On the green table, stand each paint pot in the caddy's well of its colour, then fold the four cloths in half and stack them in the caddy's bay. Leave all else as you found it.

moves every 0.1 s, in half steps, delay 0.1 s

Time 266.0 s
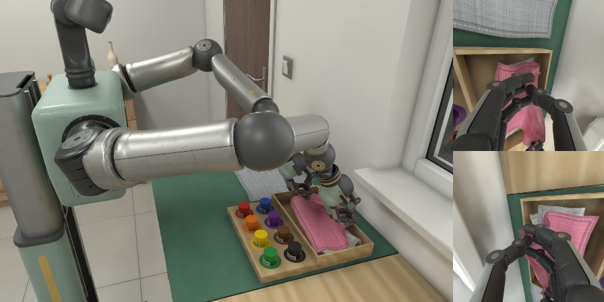C527 R581653447546588513415548476000t500498643i523501644m500514649r477500643e512562380 L560659491546588512585452523000t500504642i523500643m500487648r477500643e482559529

R512496503 L503498503
R507500504 L501498504
R504504501 L499500504
R498510499 L497502503
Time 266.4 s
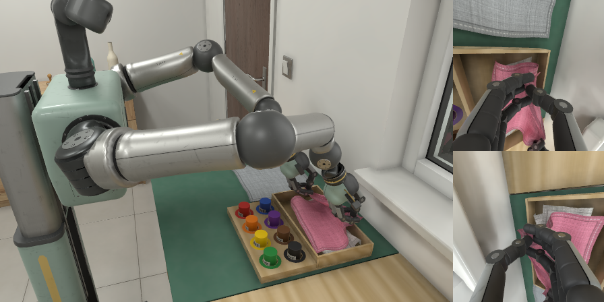C527 R584653448545588513415547476000t500498643i523501644m500514649r477500643e512562382 L561659491545588512585453524000t500504642i523500643m500487648r477501643e482560529

R494514498 L495504503
R494516498501502498500 L496504501501500498500
R492514498e503504505 L496504501
R490512497501500496500 L493506502501500496500
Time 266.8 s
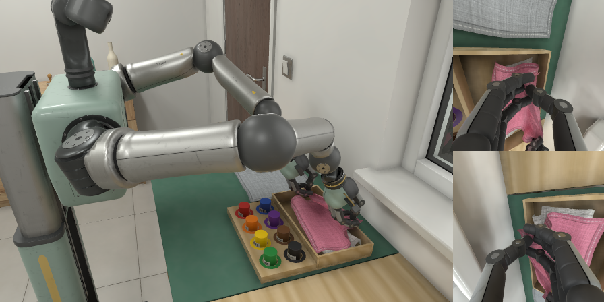C527 R583657448546588512415547477000t500498643i523501644m500514649r477500643e513564381 L561660491546588512585452523000t500504642i523500643m500487648r477500643e482560529

R488508499 L491506502
R484510498501500496500 L491506502501500496500
R486508496 L491504502501500496500
R485508496499500496500 L490506499501500496500
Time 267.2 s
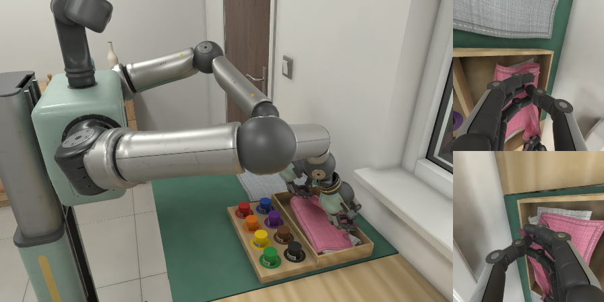C527 R582659447548587513416550477000t500498643i523501644m500514649r477499643e512564380 L560662491548587513584450523000t500504642i523500643m500487648r477500643e482561529

R484506498499500496500 L490506499501500496500
R482506497501500496500 L490506499501500496500
R484506498 L489504501
R486506496501500498500 L490504499501500498500
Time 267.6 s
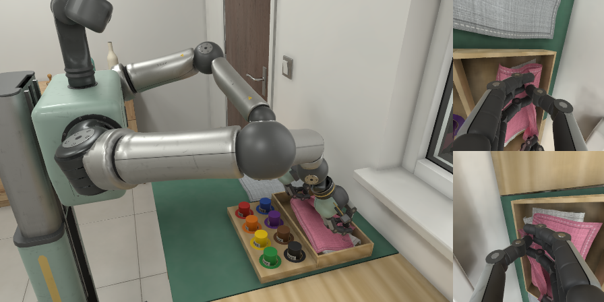C527 R579661446550585513418552477000t500498643i523501644m500514649r477499643e512565377 L558663491550585513582448523000t500504642i523500643m500487648r477500643e482561530

R488506497501500498500 L492504500
R486506498501500498500 L492504500501500498500
R486504498501500498500 L492502500
R486504496501500498500 L492502500501500498500
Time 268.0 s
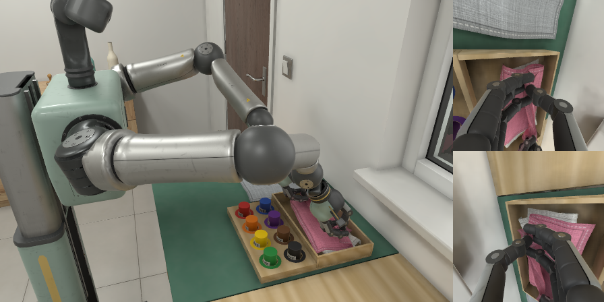C527 R576663446551585514419553477000t500498643i523501644m500514649r477499643e511566375 L557665491552585514582447522000t500504642i523500643m500487648r477500643e482562530

R486504496501500498500 L492502500
R486504498 L492502500501500498500
R490504499501500498500 L494502500
R492502500 L496500501501500498500
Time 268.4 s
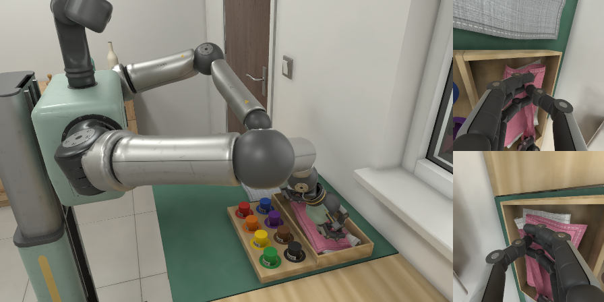C527 R574664445552584514419554478000t500498643i523501644m500514649r477499643e511567374 L556665490552584514581446522000t500504642i523500643m500487648r477500643e482562530

hold
L498498501
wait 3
R501494502 L498496501
R505490503 L499494502
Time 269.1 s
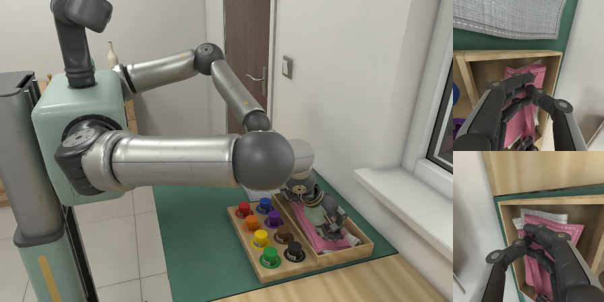C527 R573665445553584515419555478000t500498643i523501644m500514649r477499643e511567373 L555666490553584514581445522000t500504642i523500643m500487648r477500643e482562530

R507486504 L503492503499498502500
R511484505498500501500 L505492503
R513482506 L505492503499500502500
R513482506499500502500 L503492503
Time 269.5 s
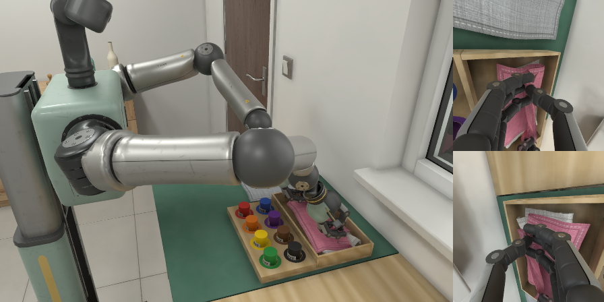C527 R575663445552584514419554477000t500498643i523501644m500514649r477499643e511566375 L556665490552584515581446523000t500504642i523500643m500487648r477500643e482562529

R513482506499500502500 L505490503499500502500
R513482506 L505490503
R513486506499500502500 L505492503499500502500
R515492506 L505494503
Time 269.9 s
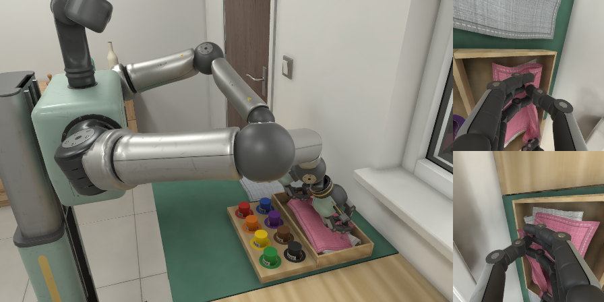C527 R579659446551585514418553477000t500498643i523501644m500514649r477499643e511565376 L558663491551585514582447523000t500504642i523500643m500487648r477500643e482562529

R517494507498500501500 L507494504499500502500
R517496507 L509494505
R517496507499502502500 L509494505498500501500
R515496504 L507494504498500501500
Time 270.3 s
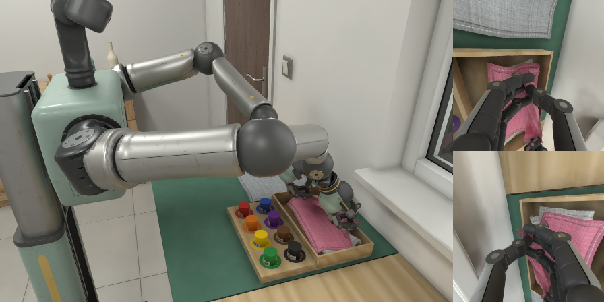C527 R583658448550586513418552476000t500498643i523501644m500514649r477499643e512565380 L560662491550586514583448523000t500504642i523500643m500487648r477500643e482562529

R515496504499500502500 L507494504499500502500
R515500506 L505496503499500502500
R511504505499500502500e504500522 L505498503499500502500
R509508505e505504520 L505500503
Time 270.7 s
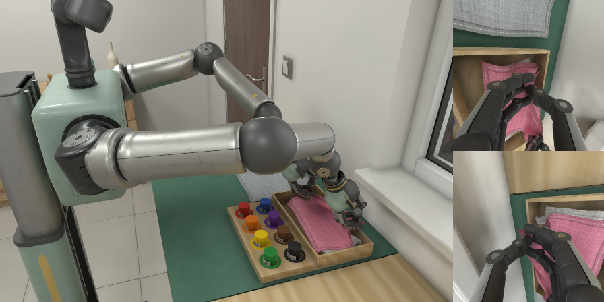C527 R587658449548587513417550477000t500498643i523501644m500514649r477499643e513565383 L563661492548587513583450523000t500504642i523500643m500487648r477500643e483562529

R508508502 L503500503499500502500
R506510502499500502500 L501500502
R506510502 L501500502
R501508502 L501502502
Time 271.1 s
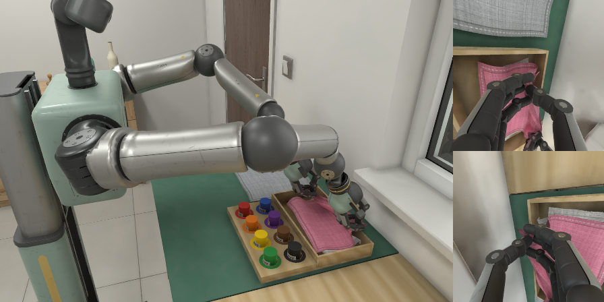C527 R589661449547587513416548477000t500498643i523501644m500514649r477499643e514567386 L564662492547587513584451524000t500504642i523500643m500487648r477500643e483563528

R494504500
R488500497499500498500 L494500500
R485498496 L492500500
R483496495501500498500 L492500500501500498500
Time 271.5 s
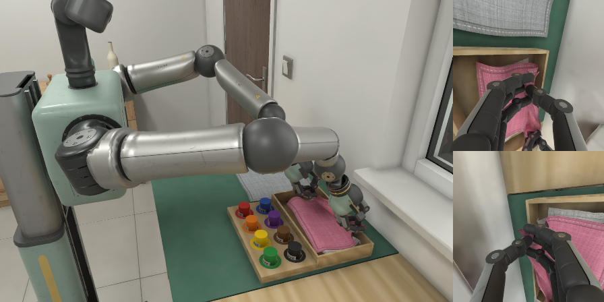C527 R588662449547587513416549476000t500498643i523501644m500514649r477499643e514567385 L564663492547587513584451523000t500504642i523500643m500487648r477500643e483563528

R482496497501500496500 L490500499501500496500
R482498497 L490500499
R481498495501502498500 L489500501501500498500
R481498495501500498500 L489500501
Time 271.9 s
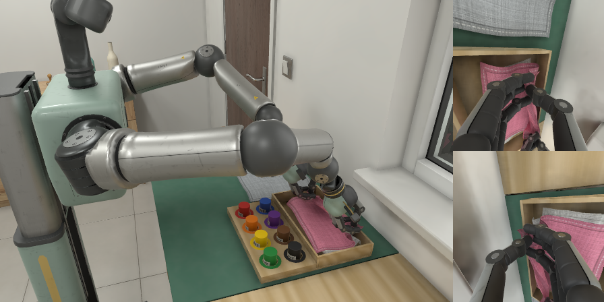C527 R585662448549586513417551476000t500498643i523501644m500514649r477499643e513567382 L563663492548586513583450523000t500504642i523500643m500487648r477500643e483563528

R480498497501500498500 L488500499501500498500
R480500497501500498500 L488500499501500496500e502500494
R483500495 L490500499e499496496
R483500495501500498500 L490502499501500498500
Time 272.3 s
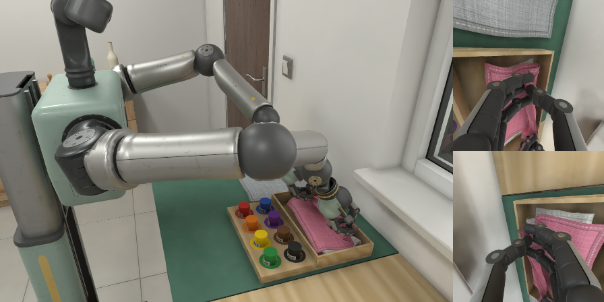C527 R581662447550586513418552477000t500498643i523501644m500514649r477499643e512566379 L561664491550586514582448523000t500504642i523500643m500487648r477500643e483563529

R484502498501500496500 L490502499501500498500
R486504498 L490504499
R486504496 L490504499501500498500
R486504496501500498500 L489504501
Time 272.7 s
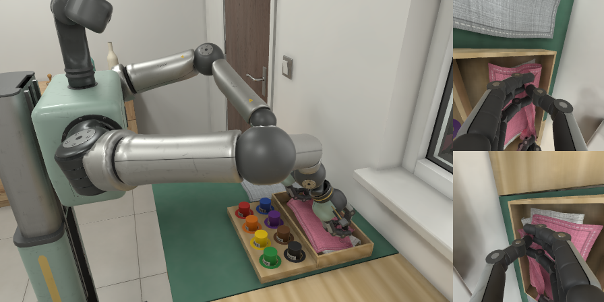C527 R578663446552585514419553477000t500498643i523501644m500514649r477499643e512567377 L559664491551585514582447523000t500504642i523500643m500487648r477500643e483562528

R486504498 L491502502501500498500
R486504498501500498500 L492502500
R490502499 L492502500501500498500
R492500500 L494500500
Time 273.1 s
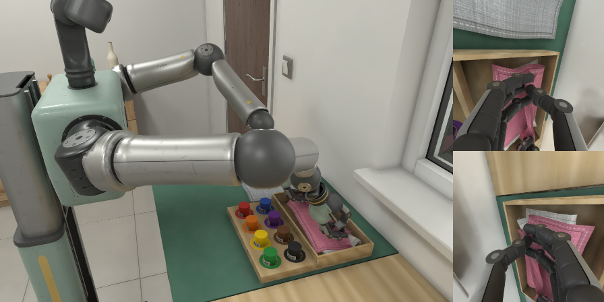C527 R576665445553584514419554477000t500498643i523501644m500514649r477499643e511568375 L558666491552584514581446522000t500504642i523500643m500487648r477500643e483563529

R494498498
R496498499
hold
hold
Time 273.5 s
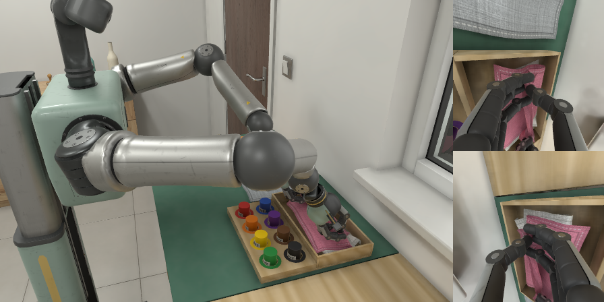C527 R575665445553584514419555478000t500498643i523501644m500514649r477499643e511568374 L557666491552584515581445522000t500504642i523500643m500487648r477500643e483563529

R498498501499500498500
hold
hold
R501498502
R505498503
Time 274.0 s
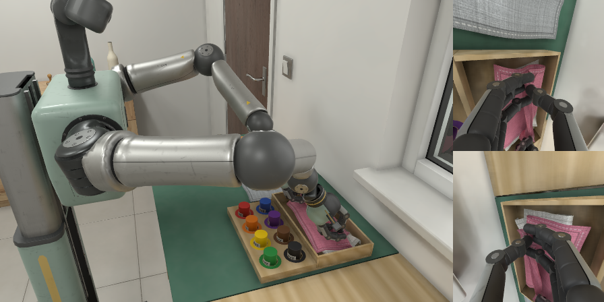C527 R575665445553583514420555477000t500498643i523501644m500514649r477499643e511568375 L557666491552584515581445522000t500504642i523500643m500487648r477500643e483563529

R507498504 L498500501499498498500
R510500503502500501500
R512500503 L498498501500500500500
R514500504
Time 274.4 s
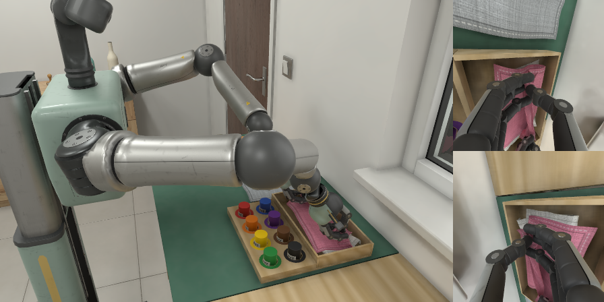C527 R577665446553583515420555478000t500498643i523501644m500514649r477499643e512569375 L557666491553583515580445523000t500504642i523500643m500487648r477500643e483563529

R511500505e506498518 L499498502
R511500505
R509498505
R506498502
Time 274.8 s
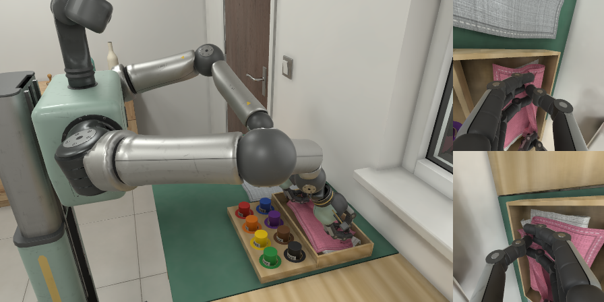C527 R580666447553584515420555478000t500498643i523501644m500514649r477499643e512568378 L558666491553584515580445523000t500504642i523500643m500487648r477500643e483563529

hold
hold
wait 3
Rt500508495i500502500m500486494r500501500 Lt500493496i500499500m500512495r500499500
Rt500497499i500509501m500494496r500510502 Lt500503500i500491502m500504498r500491502
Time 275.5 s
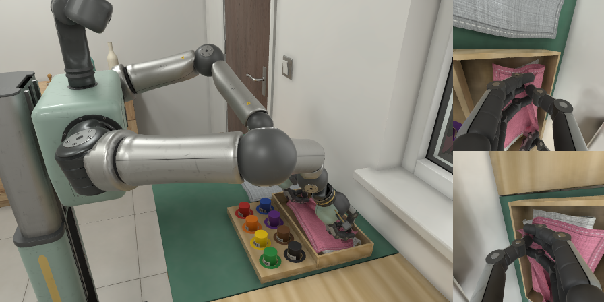C527 R581666447553583515420555478000t500498643i523501644m500514649r477499643e512568378 L558666491553584515580445523000t500504642i523500643m500487648r477500643e483563529

Rt500484502i500517503m500504498r500518503 Lt500514502i500482503m500495499r500482503
Rt500480502i500518503m500507498r500520503 Lt500518503i500481503m500492499r500481503
R498498501t500480502m500509499r500516502 Lt500517503m500491500
Rt500489501m500506500r500508501 Lt500510501
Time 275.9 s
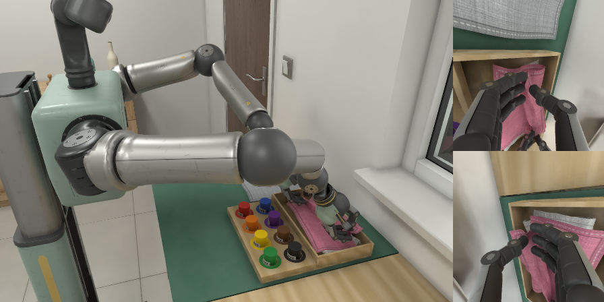C527 R581666447553583515420555478010t500487644i523515646m500515647r477513646e512568378 L558666491553584515580445523011t500513644i523486646m500485647r477486646e483563529

R498498501499500502500t500496500 Li500497500
hold
hold
hold
